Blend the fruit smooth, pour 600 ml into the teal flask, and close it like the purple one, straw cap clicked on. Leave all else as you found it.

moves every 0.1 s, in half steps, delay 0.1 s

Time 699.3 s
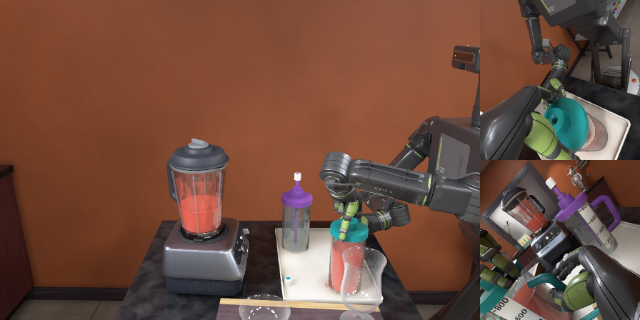C519 R577650501448517417415500553020t515530624i524564625m506565626r490540566l479539559e631658600 L573630479499600500447500415096t515512623i523396625m505396625r490457556l478458551e626590437

Rt500501500 Li501496498
Li501496498
Li501496498
hold
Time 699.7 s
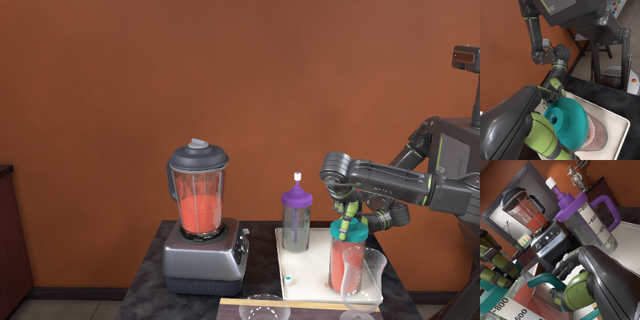C519 R577650501448517417415500553020t515530624i524564625m506565626r490540566l479539559e631658600 L573631479499600500447500415096t515512623i523395624m505396625r490457556l478458551e626590437

Li501496498
Rt500501501
hold
Li500496498
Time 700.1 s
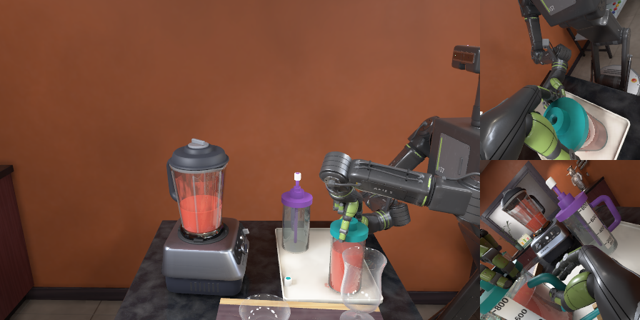C519 R577650501448517417415500553020t515529624i524564625m506565626r490540566l479539559e631658600 L573631479499600500447500415096t515512623i523394624m505396625r490457556l478458551e626590437

hold
Rt501500499
Li500495497
hold
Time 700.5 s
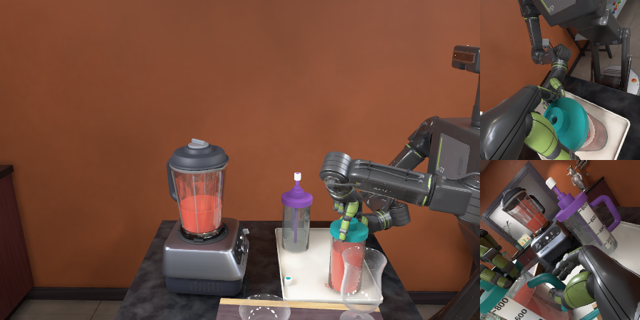C519 R577650501448517417415500553020t515530625i524564625m506565626r490540566l479539559e631658601 L573631479499600500447500415096t515512623i523394624m505396625r490457556l478458551e626590437

Li500497498
Li500501500
Rt500501500 Li500502501
hold
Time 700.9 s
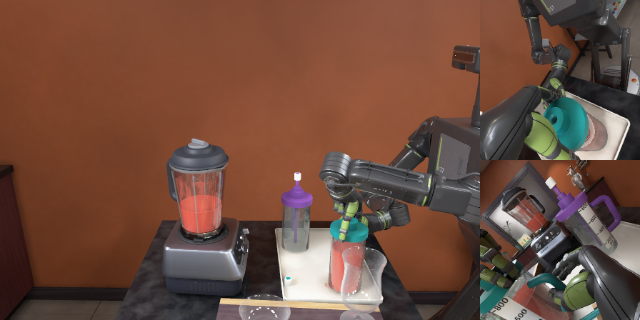C519 R577650501448517417415500553020t516529624i524564625m506565626r490540566l479539559e631658601 L573631479499600500447500415096t515512623i523395624m505396625r490457556l478458551e626590437

Rt499501500
hold
Li500501500
hold
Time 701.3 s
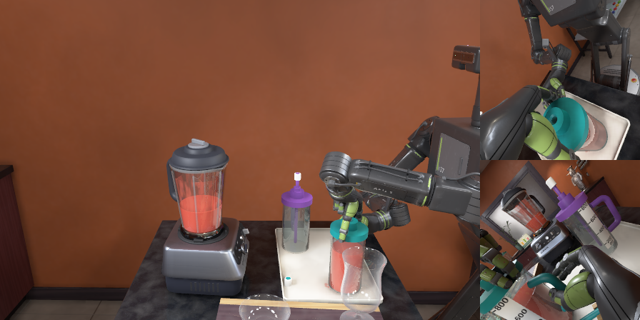C519 R577650501448517417415500553020t515529624i524564625m506565626r490540566l479539559e631658601 L573631479499600500447500415096t515512623i523395625m505396625r490457556l478458551e626590437

L504492503
L504486503
L502480503500492500500i500499500m500498500r500500501l500500501
L502476503500478500500i501499500r500503503l500502504
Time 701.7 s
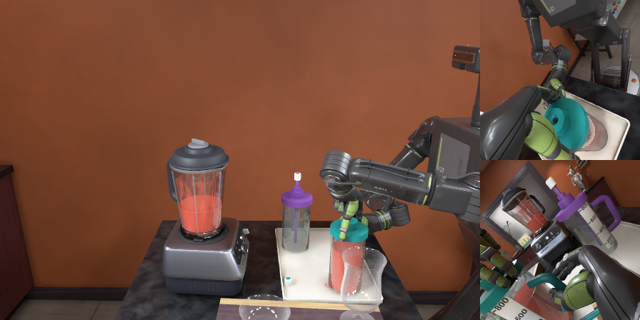C519 R577650501448517416415500553020t515529624i524564625m506565626r490540566l479539559e631658601 L573629479499600500447500415096t515512623i523396625m505396625r490457556l478458551e627590437

L503476501500448500500i501499500m501498500r500503504l501503504
L503482501500416500500r500500505l500501504e557494446
L503490501500396500500i500499500r500500504l501500502e572492437
L504494503503388501500l501500502e575496442
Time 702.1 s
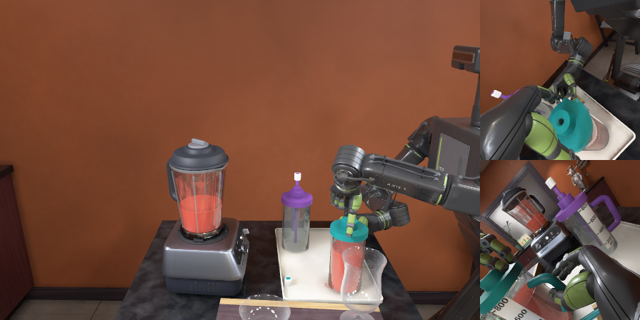C519 R577650501448517416415500553020t515529624i524564625m506565626r490540566l479539559e631658601 L573625479500600499482499402096t515512623i524395624m506394626r490459560l478461555e634589430

L503496505503392501500r500500502
Rt500499500 L503498505501402502500r500500502l500500502e558484468
L503498505501408502500r500500502l500500502
L502498503503410501500r500500502
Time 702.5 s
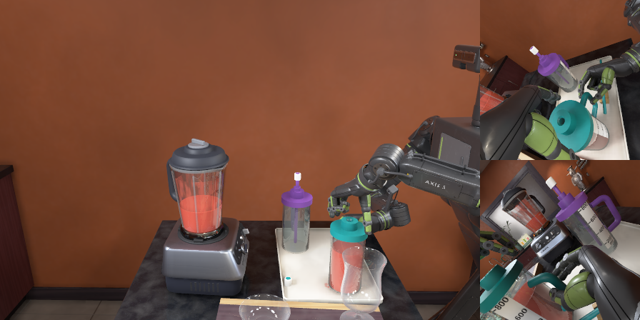C519 R577650501448517417415500553020t515530624i524564625m506565626r490540566l479539559e631658601 L573625479500600499557499418096t515512623i524396625m506394626r490459564l479461557e648586420

L502498503502412499500l500500502e511478499
Rt500501500 L502498503502412499500
L502498503500410500500
L501496502500412500500l501500500e462496521
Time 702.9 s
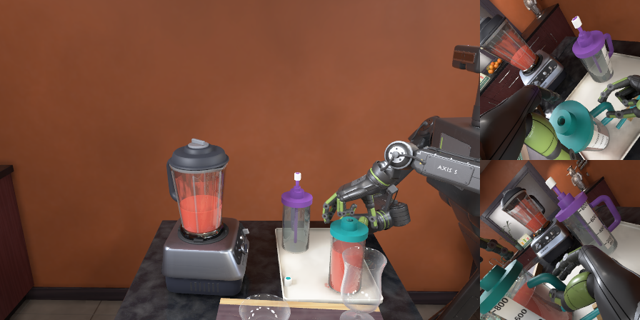C519 R577650501448517417415500553021t515529624i524564625m506565626r490540566l479539559e631658601 L573625479500600500596500471096t515512623i523396625m506394626r490459566l478461560e651582419

L501496502501424502500
L501498502500442500500r500501500
L501498502500468500500
hold
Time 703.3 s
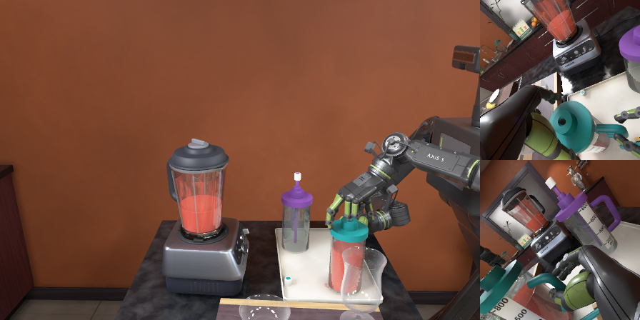C519 R577650501448517416415500553020t515529625i524564625m506565626r490540566l479539559e631658601 L573625479499600500596501527096t515512623i523396625m506394626r490459566l479461560e644580424

hold
hold
hold
hold
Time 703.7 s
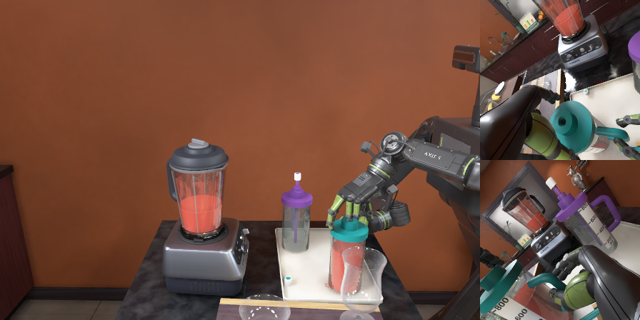C519 R577650501448517417415500553020t515529625i524564625m506565626r490540566l479539559e631658600 L573625479499600500595501531096t515512623i523396625m506394626r490460566l479461560e643580424

L503498501
L503498501
hold
hold
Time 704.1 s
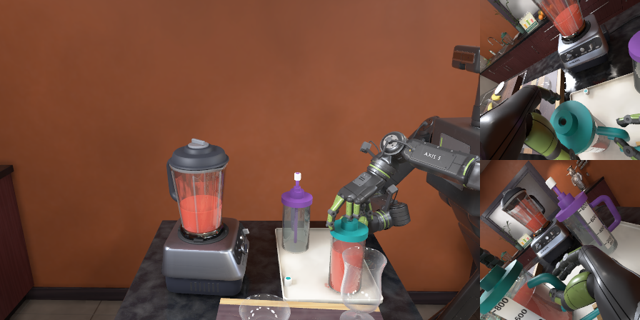C519 R577650501448517416415500553020t515529625i524564625m506565626r490540566l479539559e631658601 L573625479499600500595501531096t515512623i523396625m506394626r490460566l479461560e643580424

hold
hold
hold
hold
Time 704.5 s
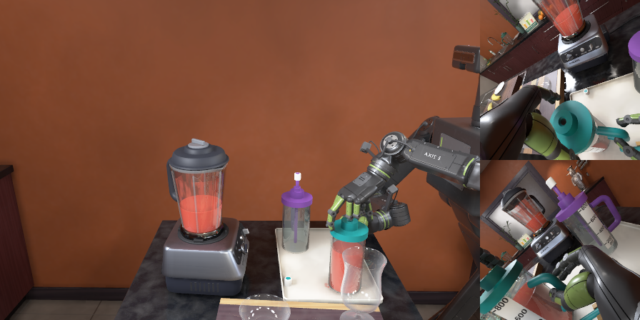C519 R577650501448517417415500553020t515529625i524564625m506565626r490540566l479539559e631658601 L573625479499600500595501531096t515512623i523396625m506394626r490460566l479461560e643580424

hold
hold
hold
hold
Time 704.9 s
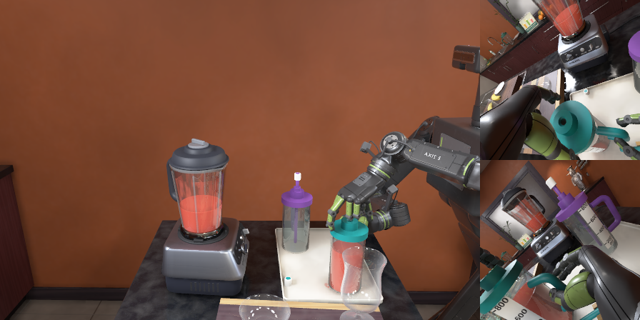C519 R577650501448517417415500553020t515529625i524564625m506565626r490540566l479539559e631658601 L573625479499600500595501531096t515512623i523396625m506394626r490460566l479461560e643580424

hold
hold
L502500503
L501502506499502498500
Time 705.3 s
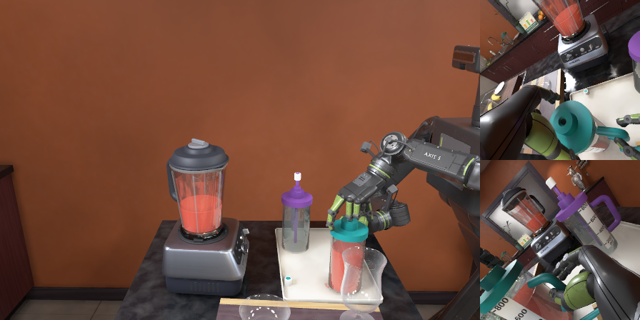C519 R577650501448517417415500553020t515529625i524564625m506565626r490540566l479539559e631658601 L573625479499600500595501531096t515512623i523396625m506394626r490460566l479461560e643580424

L502508508
R502498503 L501512506500502500500
L502516503
L503516501
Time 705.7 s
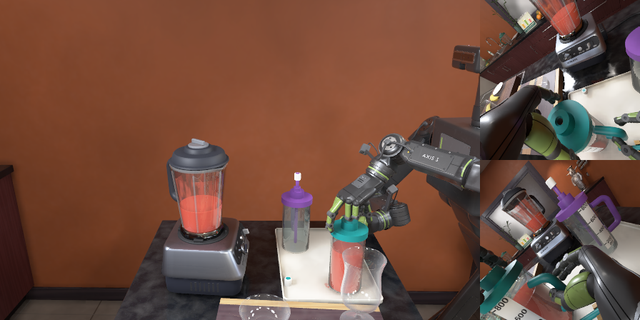C519 R577650502448517417415500553020t515529625i524564625m506565626r490540566l479539559e631658601 L573627480500600500596500530096t515512623i523396625m506394626r490460566l479461560e642581425

R502498503 L504512503
L502506503
hold
hold
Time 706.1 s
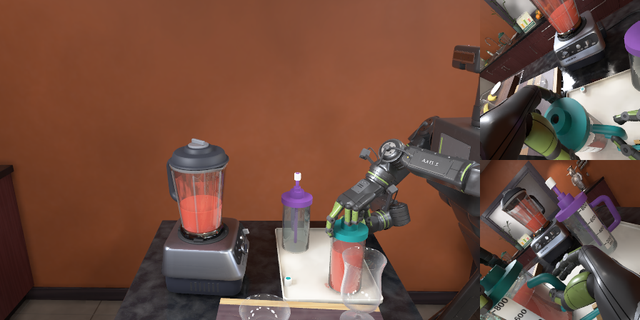C519 R577650502448517417415500553020t515529625i524564625m506565626r490540566l479539559e631658601 L573630480500600500596500529096t515512623i523396625m506394626r490460566l479461560e642582424

Ri500495500m500494500 Lt500490502i500505501m500505500
Li500505501
Ri500495500m500494500 Lt500492501i500499500m500504500
Ri500494500m500494500 Lt500498501m500504500
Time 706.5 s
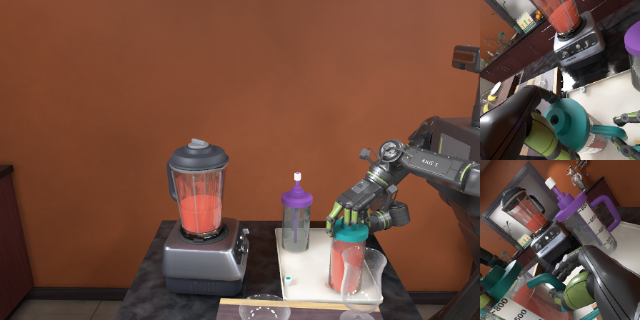C519 R577650502448517417415500553016t515529625i524560626m506560626r490540566l479539559e631658601 L573630480500600500596500530095t515508624i524398625m506398626r490460566l479461560e642582424

Ri500495500m500494500 Lm500504500
Ri500494500m500494499 Lt500496501m500499500
Rt500503500i500498500m500498499 Lt500482502i500506502m500505500r500499499l500500499
Rt501516496i499494497m500494496r500500498l500500499 Lt501469501i499513503m500513500r500500497l500500497
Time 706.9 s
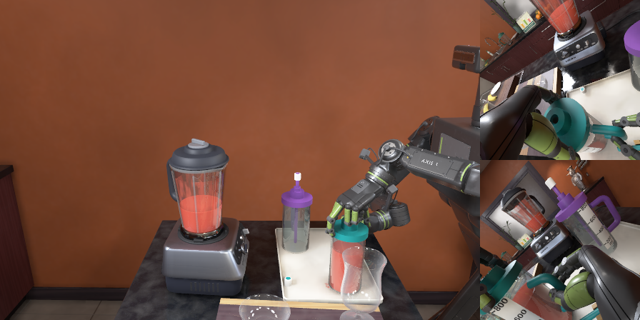C519 R577650502448517417415500553011t515529625i524554626m506554626r490540566l479539559e631658601 L573630480500600500596500529095t515508624i523396625m506399625r490460566l479461560e642582424

Rt503528490i497489494m499488493r500500497l500500497 Lt501460500i499519504m500519500
Rt504534485i496486493m498484491r500500497 L501498502r500500497l501500497
Rt504532486m498484491r500500497l501500497 Lt501462499m500519499r500500497
Ri498485494m497483491r500500497 Lm500518499r500500497l501499498
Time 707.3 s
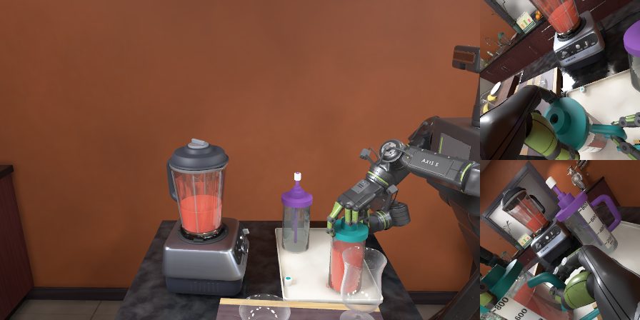C519 R577650501448517416415500553004t515533624i522552624m507553625r490540564l479539557e631658600 L573630480500600500596500529090t516505625i524398626m506400626r490460563l479461556e642582424

Ri499485493r500500497l501501498 Lr500500497l500500498
Rm497483490r500500497l500500498
Rt503531486i494487494l500500498 Lr500499497l500500498
Rr500501497l500500498
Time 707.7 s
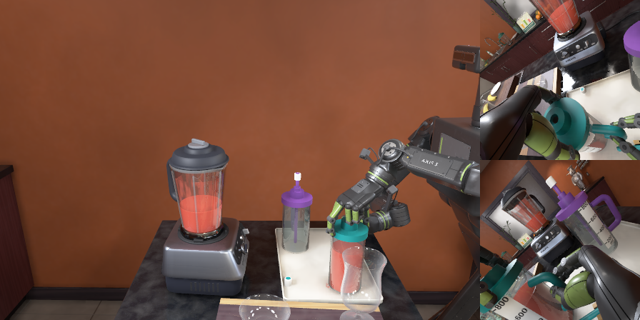C519 R577650501448517416415500553003t515534624i524551624m507553625r490540560l479540554e631658600 L573630480500600500596500529090t516505624i524398626m506400625r490460559l479460554e642582424

hold
Ri498485493l500501499 Lt500462499r499499499l500499499
hold
Rm497483490r499501499l500501499
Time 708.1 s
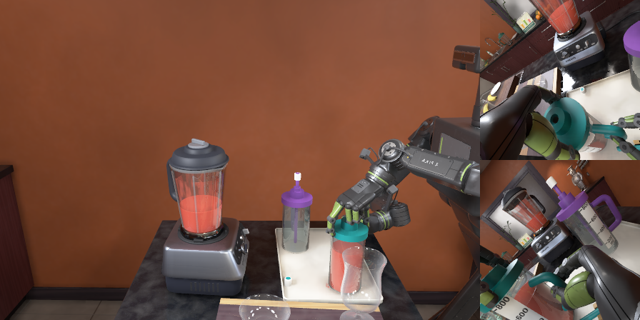C519 R577650501448517416415500553003t515534624i523552625m508553625r490541557l479540552e631658600 L573630480500600500596500529090t516505624i524398626m506400625r490459557l479460552e642582424

Ri495487494l500501499 Lr500498499l500499499
hold
Rr500502499 L502500499499504498500
L502502499499512498500
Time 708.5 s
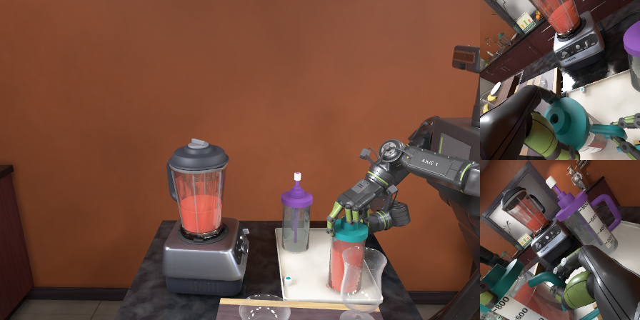C519 R577650501448517416415500553003t515534624i524552625m507553625r490541557l478541551e631658600 L573630480500600500596500529090t516505624i524398626m506401625r490457556l478458551e642582424

L503502501500524500500
L503504501500534500500t498461499
L504504500499540498500
L506504499499542498500
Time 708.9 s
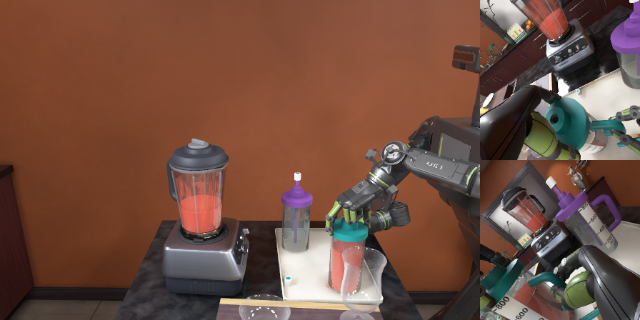C519 R577650501448517416415500553003t515534624i524552625m507553625r490543556l478542551e631658600 L573630480499600500599501514090t517505624i524398626m506401625r490457556l478458551e645584422

L508504498499544498500
L511504499499544498500
L512504498499542498500t497463499m501519500
L514502497499542498500e523504487
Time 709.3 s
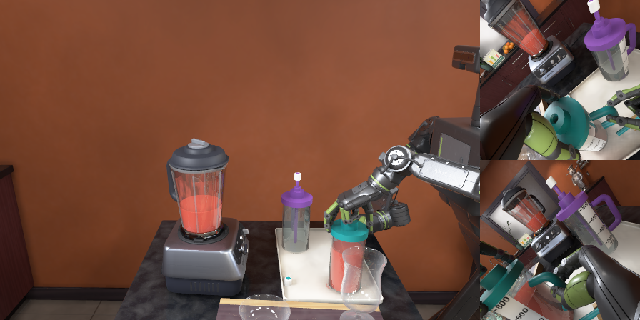C519 R577650501448517416415500553003t515534624i524551625m507552625r490543556l478542551e631658600 L573630480500600500598500482090t517504625i524397625m505400625r490457556l478458551e650586419

L513504499499544498500t493464499i499520504
L513504499499546498500
L511504499499546498500t488466498i500522504m503522499
Rt505530486i498494497m499491494 L508504498498546497500
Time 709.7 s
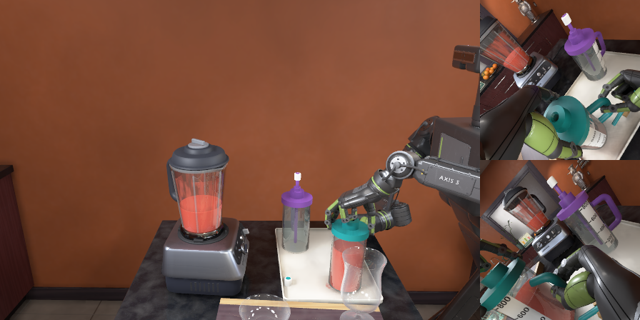C519 R578650500449517416415500552000t515535623i523547623m506547623r490543556l478542551e631658600 L575630479499600500589501454090t522501625i522394624m504398625r490457556l478458551e653587417

L509504500498542497500t484468498i502525505
R490500515 L509504500499532498500t482469497m504524499
Rm500493495 L509504500499526498500t480469497m505525499
Rt504529487i498492496m500492495 L509504500496524497500
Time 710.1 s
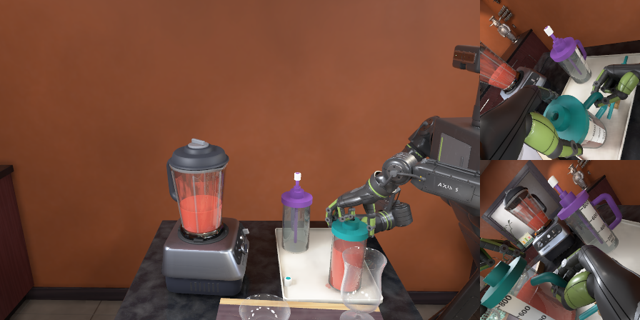C519 R579649500449517416414500552000t515536623i522546622m504546622r490543556l478542551e631659600 L575630479499600501576501435089t523499625i521393624m503397625r490457556l478458551e653589417

R501498502500500500500 L501498502500500500500t478470497i503527506
Lt476470497m506526500
Rt504529487i498490496m498491495
Lt486467497i500522504m503523499
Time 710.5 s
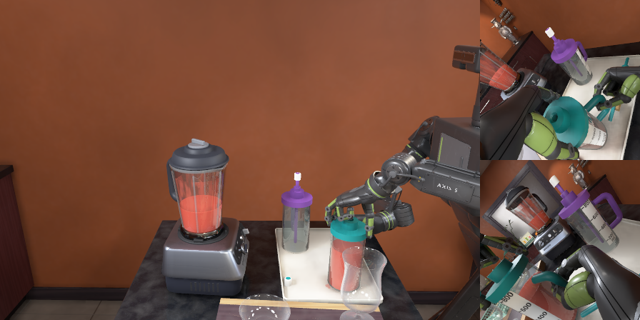C519 R580649499449517415414500551000t515537623i522546622m507545622r490543556l478542551e631659599 L574630480498600502577503436090t515502625i524395625m506398625r490457556l478458551e653589417

Ri498490495
Rt504530486i499489494
hold
Ri496492495
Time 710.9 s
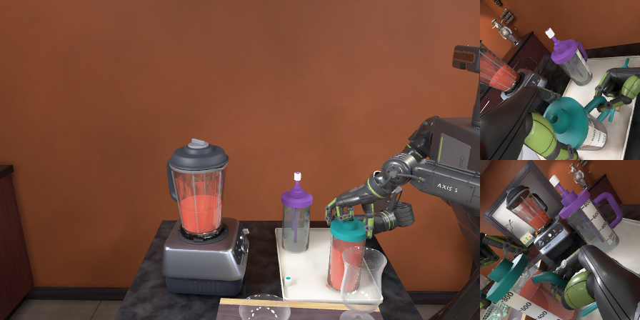C519 R580649499450517415414500551000t515536623i523545623m505544622r490543556l478542551e631659599 L574630480498600503577503436090t514502625i525396625m507398625r490457556l478458551e653589417

Lt489466497
hold
Ri497491496
hold
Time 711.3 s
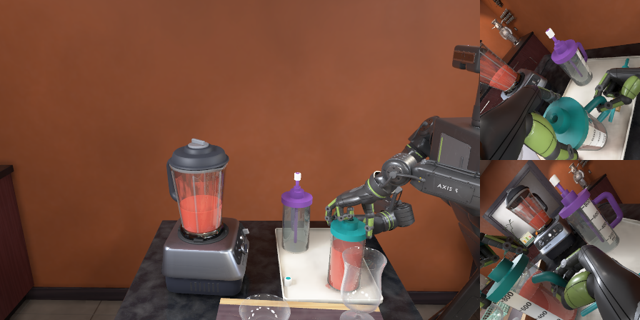C519 R580649499450517415414500551000t515537623i523545622m505544622r490543556l478542551e631659599 L574630480498600503577503436090t514502624i525396625m507398625r490457556l478458551e653589417

R501498502500500500500 L508498498
Ri500489494 Lt490466498i499522504
Rt505529487
R496498509 Lt493466499
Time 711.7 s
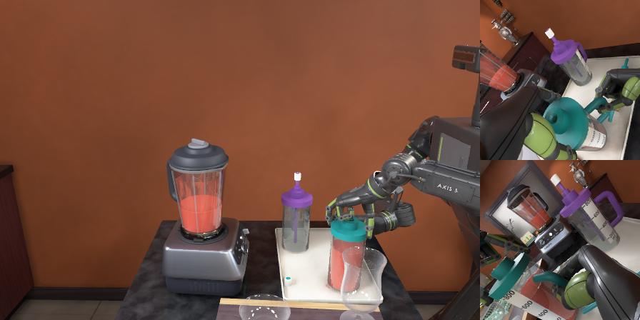C519 R581649498450517415414501551000t514537623i519546623m505544621r490543556l478542551e632659598 L574630480498600503576503435090t512503624i525396625m507398625r490457556l478458551e653589417

Rt504529487
R493498513t502515495i499495498m500496498 Lt495465499i498521504
R489498518t500499500i499500500m500499500 L504498500495504498500
R487498518501504502500t500498500i500502500m500502500 L503498501495502498500
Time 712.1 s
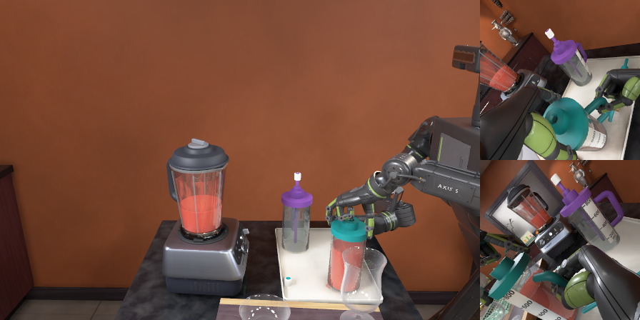C519 R581649498450517415414501551000t515537623i521546623m505544622r490543556l478542551e632659598 L574630480498600503576503435090t512503624i525397625m507399625r490457556l478458551e653589417

Rt500498499i500504500m500504500 L503498501495500496500
R494498510t500495499i501516502m500513500r500499502l500499501 L503498501495498496500t496465499i497521504m501521499
Rt500488499i501521502m500524502r500497503l501497503 L503498501496498497500
R498498505500500500500t501488500i502519502m500521503r500499505l501498505 L501498502495498498500
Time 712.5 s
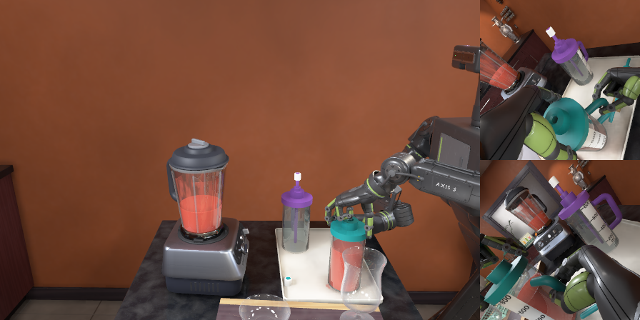C519 R579649500449517416415500552010t514526624i521552623m505549622r490543556l478541551e632659599 L574630480499600502578502438090t511504624i526398625m508399626r490457556l478458551e652589417

Rt501491500m501514503r500499503 L499498503495496498500t501464500i497519504
Ri501505500r500500502l500500502 L497496504496496497500t504463500i496518503m500519499
Rt500501500i501502500r500500502l500501503 L497496504496496497500t507463500m499519499
R504496507t500507501m500501500r500500502l500500504 L497496504497494499500t508462500
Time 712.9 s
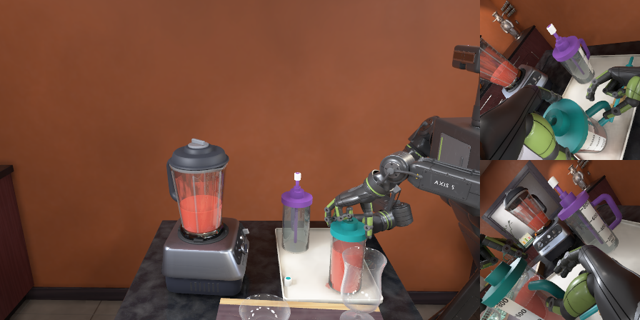C519 R579649500449517416415500552042t515514624i523571625m506571625r490541561l479539556e632659600 L573630480500600500580500440090t507505623i526400626m508400626r490457556l478458551e651588418

R508494514r500500502l500500503 L500496504497494499500t508462500m499518499
R516492525i500501500r500500502 L502494503497494499500
R526486538t500502500r500500502e504500532 L503490501497492499500
R530484550503498498500t500505500i500496500m500495500r500499502e502496545 L504488495499482498500
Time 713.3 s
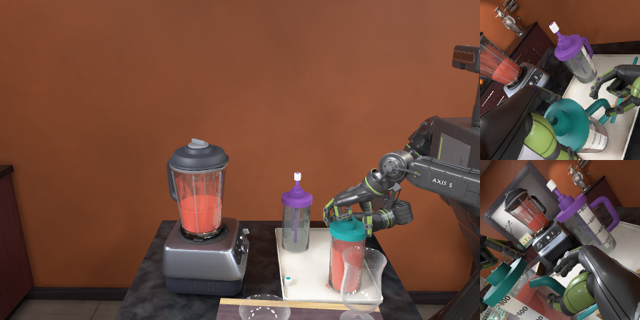C519 R581648503449517416414500552037t515520625i524572625m506572625r490541564l478539559e632659602 L573630481500600499582500443090t513506624i524399626m507401626r490457556l478458551e650588418

R529484557510496497500t500505500e500492553 L509488488499466498500
R522488561521494493500t500505500i500496500m500495500e490482556 L511488482498456501500
R514492558534492490500t500503499i500499500m500499499e477466554 L512490480498452501500
R508496555543488487500t501513497i499494499m500494498r500501499l501500499e466452549 L510488485498458501500t504462500i497516503
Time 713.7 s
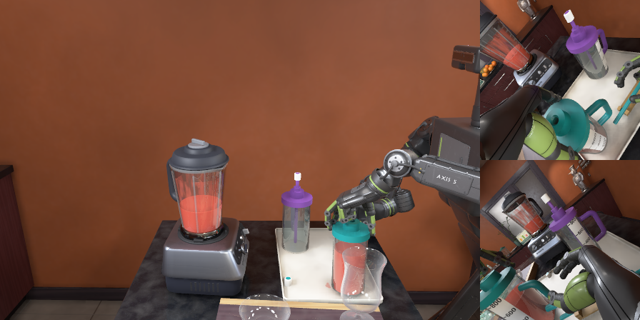C519 R586646514452526416413498550027t516525625i524568625m506567625r490540566l478539559e632657614 L574630478501600499593499463090t514506624i524400626m507402626r490457556l478458551e653587417

R500500553553484484500t500505499i500498500m500498499r500501500l501500500e455440543 L507492492498472501500
R495502553558482481500t500512497i499495499m500494499r500500498l501500498e452434534 L503496498500486500500
R496502550560482480500t499495502i500501501m500502502r500500501l500500501e454432524 L503498501
R497504548560484480500i500502501e455432514 L503504501t501480502i498508502m500508500
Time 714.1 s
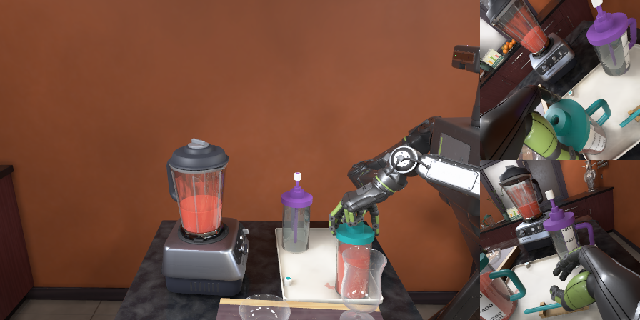C519 R586648526465560428408492538014t516534623i523564625m506563624r490541565l479539559e623645623 L575629475501600499599499485090t516506624i524400626m506402626r490457556l478458551e653586417

R495506549560484480500m500504501e460434506 Lt500499500i500499500m500499500
R494508547558482481500e465438499 L504502503t500502500i500498499m500498500
R494508547558482481500e468442495 Lt500503500m501496500
R495508544556484482500e472450486 Lt501502500m501496500
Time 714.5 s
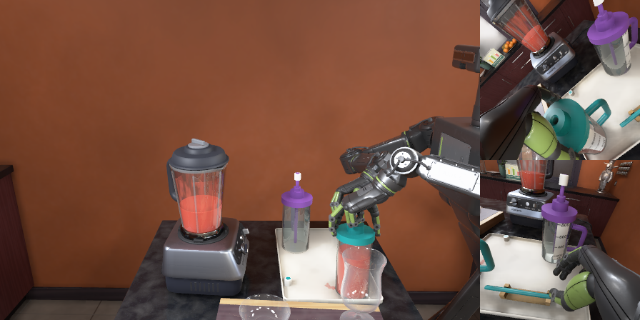C519 R586650538484590459403492521022t515529625i523566626m506566625r490541566l479539560e615631625 L575630475500600499599499485094t515509623i523399626m506400626r490457556l478458551e654586417

R498506538549486484500e477458483 Lt501501500m500497500
R500506530539490487500e482466487 L501492502t501499500
R500504521527494492500e485470494 L504482503
R501500513515496494500e491478496 L502468503t501498500
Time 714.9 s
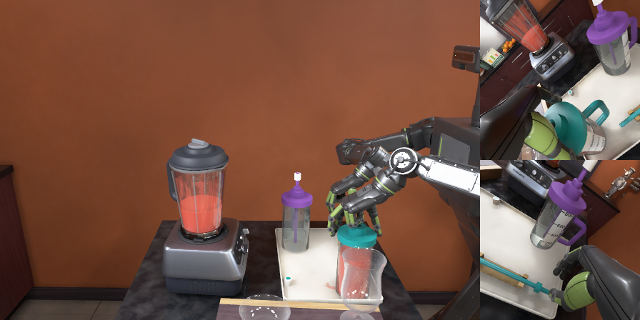C519 R585653547498600494400498509022t515529625i523566626m506566625r490541566l479539560e610622623 L575630475501600499599499485096t515513623i523402627m506397626r490457556l478458551e654586417

R501500506e497490502 L500454504500498500500
L496444505500492500500t499484501i501506498m500510499r500503510l501503509
L488438507500482500500t499482501
L476446506499470498500t499484501i500506499m500510500
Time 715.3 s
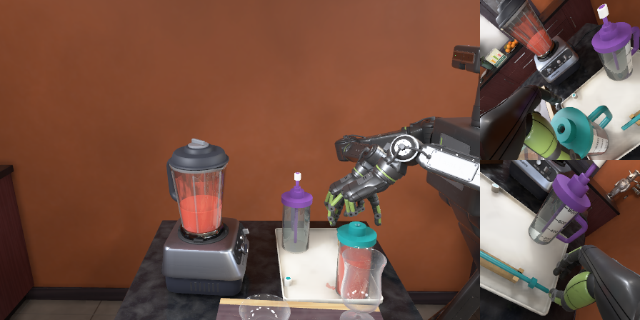C519 R585653549501600500400501507022t515529625i523566626m506566625r490541566l479539560e608619622 L574621475501600499599499488091t516507624i523403627m506399626r490458558l478460553e652583418

L466458510499458498500t500486500i500510499m500512500
L457476510500450500500t500486500i500513500m500512500e448464543
L453496510502444499500t500487500i500511500m500512500
L451518511502440499500t500490500i500512500m500512500
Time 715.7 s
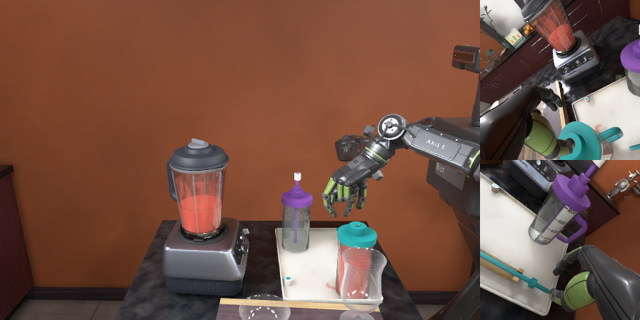C519 R585653549500600500400500507022t515529625i523566626m506566625r490541566l479539560e609619622 L567612476502600500598498517054t515486624i524417625m506415626r490460566l479461560e643576425

L451540511502438499500t500499500i500510500m500512500
L450558509500438500500t500499500i500505500m500506500
L450572509500438500500t500501500m500501500e433516569
L450580509502440499500t501491498i500504499m500503498r500500499l500499499e437524572
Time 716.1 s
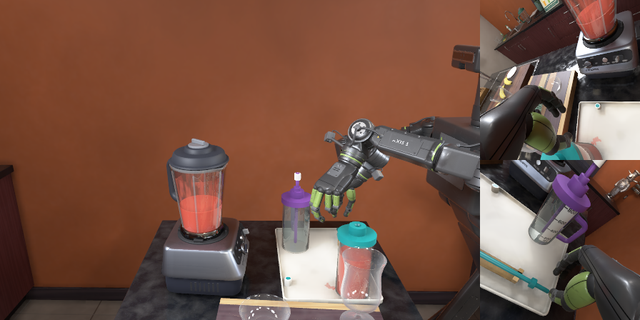C519 R585653549500600500400500507022t515529625i523566626m506566625r490541566l479539560e609619622 L556621478503600502580497560035t515479624i524429625m506429626r490460566l479461560e630575437

L450580509502440499500t500497500i500502500m500502500r500500501l500499500
L452580508500440500500t500492499i500505500m500505499r500500499l500500499
L452578508500440500500t499503501i500499501m500499501r500500501l501500500
L454572507502444499500t500503500i500499500m500499500
